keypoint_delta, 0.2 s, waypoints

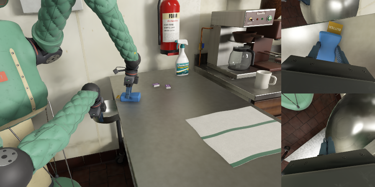R -247 531 887, 5 94 34, 10 -34 93, 3. L -94 431 982, -19 98 3, 15 0 99, 50. Camera 1366, -2 40 92, 100 6 0

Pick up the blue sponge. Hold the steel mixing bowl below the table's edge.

R500500499501497507500500498 L469500504498501497499501506
